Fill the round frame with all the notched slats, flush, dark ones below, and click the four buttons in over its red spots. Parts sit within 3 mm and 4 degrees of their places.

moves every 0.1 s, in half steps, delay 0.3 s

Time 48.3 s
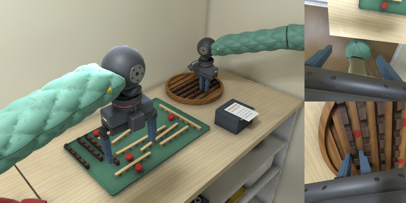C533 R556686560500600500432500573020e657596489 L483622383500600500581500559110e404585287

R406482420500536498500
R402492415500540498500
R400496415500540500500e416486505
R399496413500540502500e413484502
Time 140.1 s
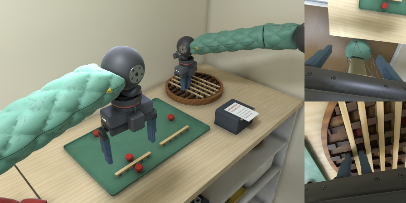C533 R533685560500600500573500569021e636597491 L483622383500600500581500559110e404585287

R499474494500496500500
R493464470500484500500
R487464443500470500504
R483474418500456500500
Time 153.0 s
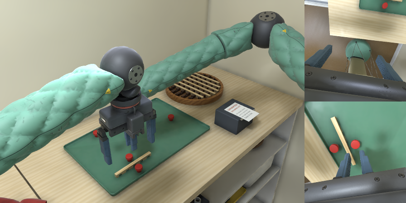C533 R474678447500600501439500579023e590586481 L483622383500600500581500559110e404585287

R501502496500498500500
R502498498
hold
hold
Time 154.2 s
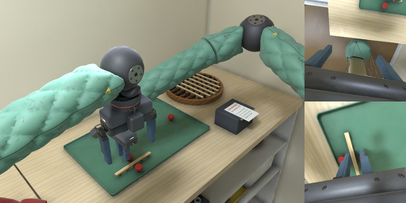C533 R469680439500600500432500574023e583587479 L483622383500600500581500559110e404585288

R505502497
R509508493
R512520490
R514530488
R512534490
R507530493
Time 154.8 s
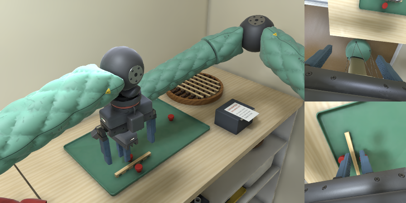C533 R470681439500600500432500574023e584588480 L483622383500600500581500559110e404585288

R502520498
R502512498
R504504501
R504500499
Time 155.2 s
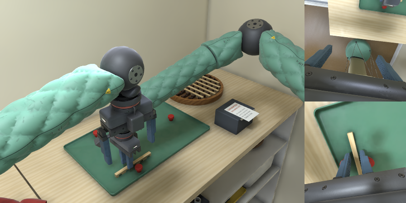C533 R471688437500600500432500573023e583592480 L483622383500600500581500559110e404585288

hold
R502498500500500500477
R502498500
hold
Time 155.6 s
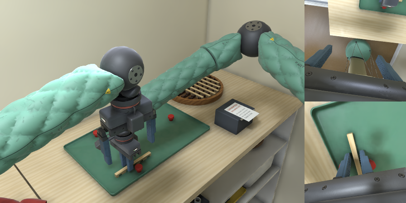C533 R472690437500600500432500574023e583592480 L483622383500600500581500559110e404585288

hold
hold
hold
hold
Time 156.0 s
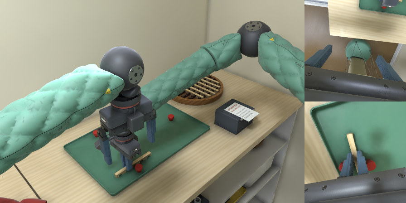C533 R472690437500600500432500574011e583592480 L483622383500600500581500559110e404585288

hold
R502484500
R504466501
R507440509500504502500
R513424522500510502500e520466499
R529432561500524500500
R545454596500536498500
R554480620500542500500
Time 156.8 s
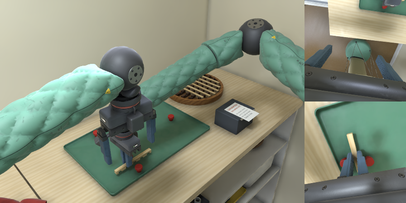C533 R472684437500600500433500574011e585590480 L483622383500600500581500559110e404585288

R553492624500544500500
R555498624500546500500e560510518
R553496622500546500500e554510515
R554494620502544500500e551510512
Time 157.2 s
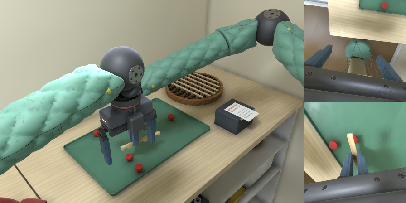C533 R480675458500600500454500589011e602585485 L483622383500600500581500559110e404585288

R555496624502544500500e547514512
R555498622500544500500e537518510
R557498627500546500500e533520509
R555498622500544500500e527522508
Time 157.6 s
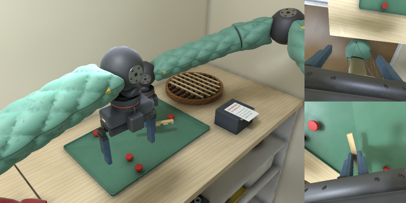C533 R491674483500600500485500599011e615585487 L483622383500600500581500559110e404585287

R553496622502544500500e523516506
R555496624502546500500
R554496620502546500500
R555498622500544500500
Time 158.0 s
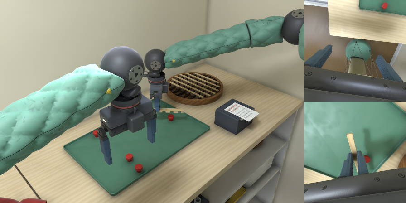C533 R500675506500600499513501599011e623587489 L483622383500600500581500559110e404585287

R553498622500544500500
R553500624502544498500e483524503
R550502615502544498500e473524504
R543512598502536500500e471528503
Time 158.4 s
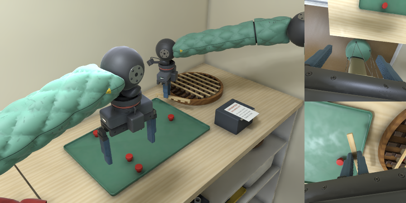C533 R511674531500600499544501590011e628589490 L483622383500600500581500559110e404585287

R533522570502526500500
R518526539502514500500
R506522513
R500514498
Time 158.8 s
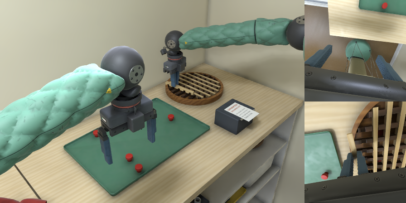C533 R522677557500600499570501572011e628594490 L483622383500600500581500559110e404586287

hold
hold
hold
hold
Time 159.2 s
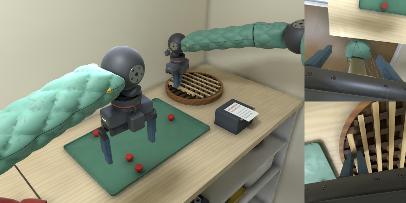C533 R523681560500600500573500569011e627596491 L483622383500600500581500559110e404585287

hold
R501498496
R499498496
hold
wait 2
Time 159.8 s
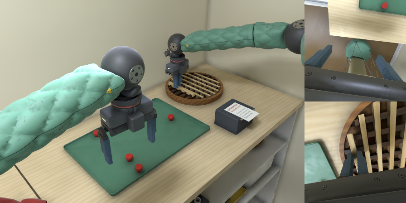C533 R523681560500600500573500569011e627596491 L483622383500600500581500559110e404585287

R502498498
R500502498
R500506498
R500506498
R502506498
R502506498
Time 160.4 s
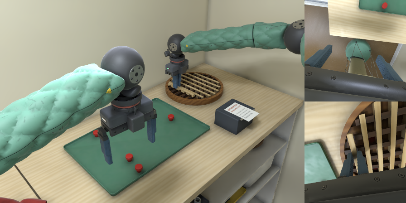C533 R523682560500600500573500569011e627596491 L483622383500600500581500559110e404585287

R502506498
R502504498
R500502498
hold
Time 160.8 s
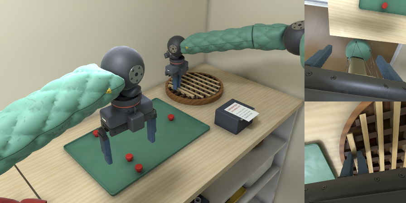C533 R523684560500600500573500569011e627597491 L483622383500600500581500559110e404585287

hold
hold
hold
R500496498500500500510
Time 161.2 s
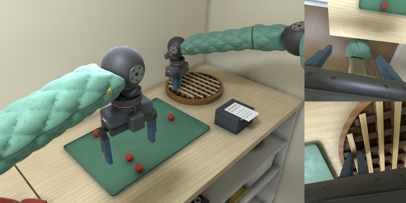C533 R523685560500600500573500569011e626598491 L483622383500600500581500559110e404585287

R500496498500500500508
hold
hold
R503490496
R503480496
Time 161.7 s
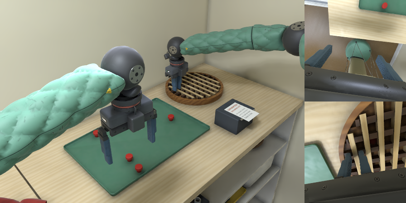C533 R523685560500600500573500569019e626598491 L483622383500600500581500559110e404585287

R501468484
R494462461
R489466429500500500523
R484478400
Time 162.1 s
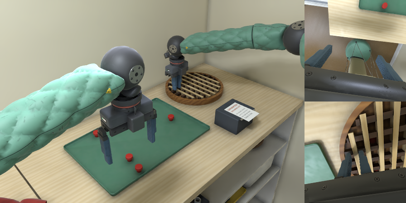C533 R523682559500600500573500569019e627596491 L483622383500600500581500559110e404585287

R481488379e509478495
R478494375e499480496
R478498375e492484497
R479500381
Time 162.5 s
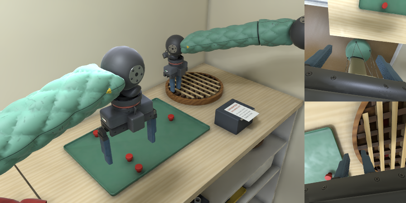C533 R520677544500600500573500569039e631592490 L483622383500600500581500559110e404585287

R481500392
R484502408
R490506436
R496510461
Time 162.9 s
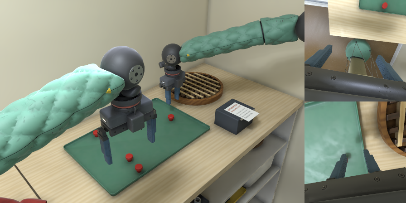C533 R515678517500600501573500569042e634585489 L483622383500600500581500559110e404585287

R501510484
hold
hold
hold
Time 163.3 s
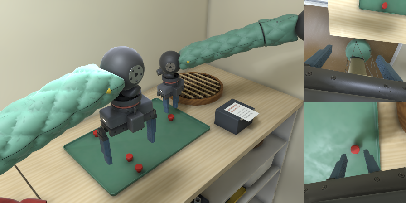C533 R513679508500600500573500569042e633585489 L483622383500600500581500559110e404585287

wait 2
R502510500
R502522500
R502532500
R500532500e477520504
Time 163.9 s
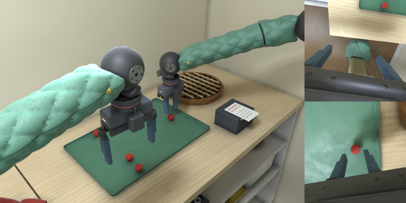C533 R513680508500600500573500569042e633586489 L483622383500600500581500559110e404585287

R502526498
R502516498
hold
hold
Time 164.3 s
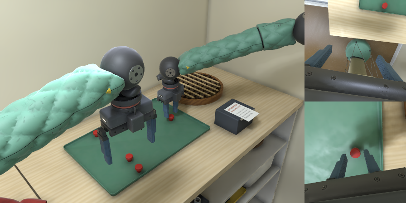C533 R513686508500600500573500569042e632588489 L483622383500600500581500559110e404585287

R502496498500500500460
R502496498500500500460
R500498498500500500463
hold
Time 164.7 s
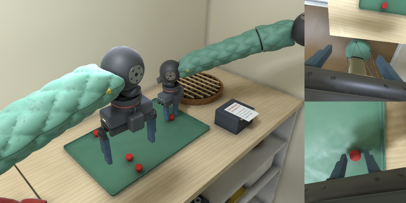C533 R513688508500600500573500569042e631589489 L483622383500600500581500559110e404585287

R502498498
hold
hold
hold
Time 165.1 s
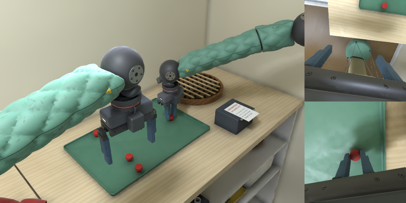C533 R513688508500600500573500569025e631589489 L483622383500600500581500559110e404585287

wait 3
R504498501
hold
hold
R502498498
R502496498
R502484498
R504468501
R512442514
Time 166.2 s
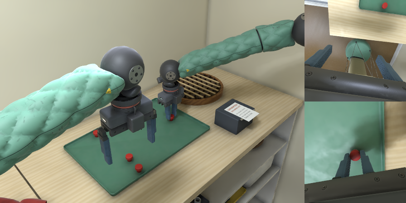C533 R513688508500600500573500569025e632589489 L483622383500600500581500559110e404585287

R525430532
R546440564e527488496
R566466594
R577486612
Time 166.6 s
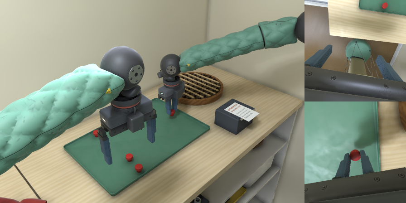C533 R515681510500600500573500569025e633587489 L483622383500600500581500559110e404585287

R581496614
R579500612e522524504
R574500605
R566504592
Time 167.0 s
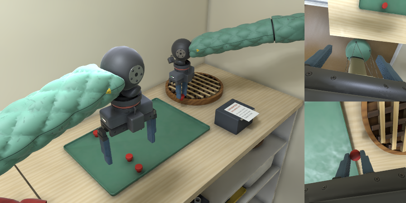C533 R528675529500600499573500569025e643586488 L483622383500600500581500559110e404585287

R553510573
R531518546
R512520516
R502514500
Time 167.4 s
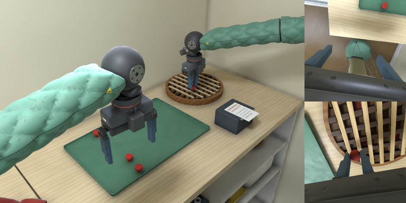C533 R542676550500600499573501569025e650590489 L483622383500600500581500559110e404585287

R501504496
hold
hold
hold
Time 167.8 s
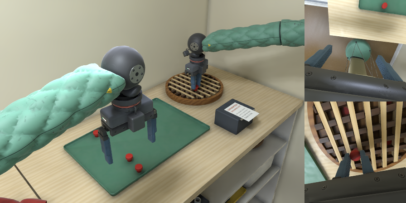C533 R545680554500600500573500569025e650593489 L483622383500600500581500559110e404585287

hold
R498496498
R497494495
R499494496
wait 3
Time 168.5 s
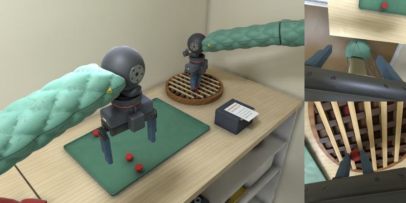C533 R544680554500600500573500569025e650593489 L483622383500600500581500559110e404585287

R500500498
R500504498
R502506498
R502506498
R503508496
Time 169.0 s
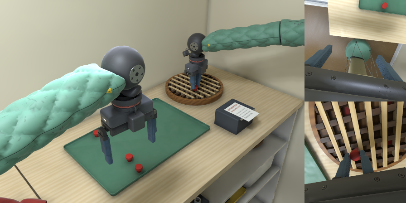C533 R544680554500600500573500569025e650593489 L483622383500600500581500559110e404585287

R501508496
R500506498
R500504498
hold
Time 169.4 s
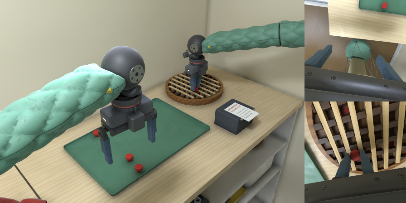C533 R545682554500600500573500569025e650594489 L483622383500600500581500559110e404585287

hold
R500496498
hold
hold
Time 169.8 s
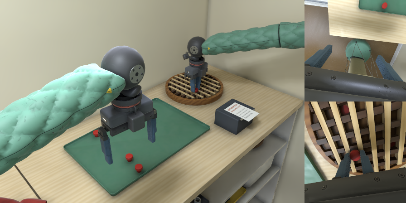C533 R545684554500600500573500569025e650595490 L483622383500600500581500559110e404585287

R500502498
R500506498e479506503
R501508496
R501508496
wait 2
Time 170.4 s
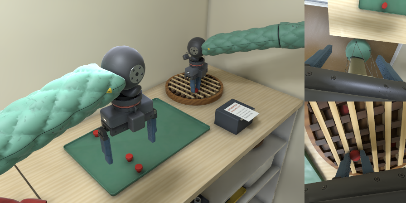C533 R545684554500600500573500569025e650595490 L483622383500600500581500559110e404585287

R501500496
R501494496
hold
hold
hold
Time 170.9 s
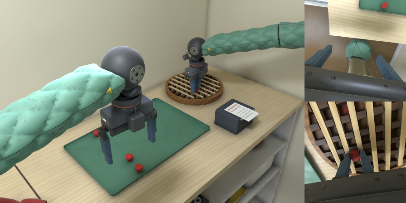C533 R545684554500600500573500569025e649595490 L483622383500600500581500559110e404585287

hold
R501494496500500500511
hold
hold
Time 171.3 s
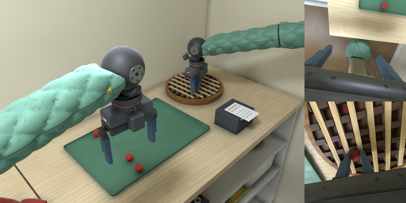C533 R545684554500600500573500569025e650594490 L483622383500600500581500559110e404585287

hold
R500492498
R500484498
R497472493
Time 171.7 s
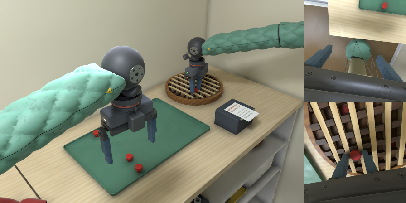C533 R545684554500600500573500569036e650594490 L483622383500600500581500559110e404585287

R481466469500502500500
R460468437500506500506
R440480409500508500500e462482500
R428488393500510500500e451480500
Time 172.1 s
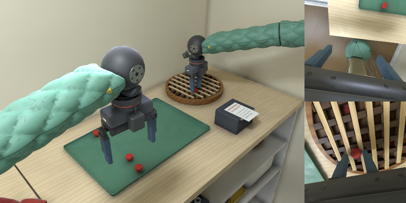C533 R543680552500600500573500568036e650592489 L483622383500600500581500559110e404585287

R423494388500510500500
R425496387500510500500
R425498385500510500500
R427496389500510500500e431488499
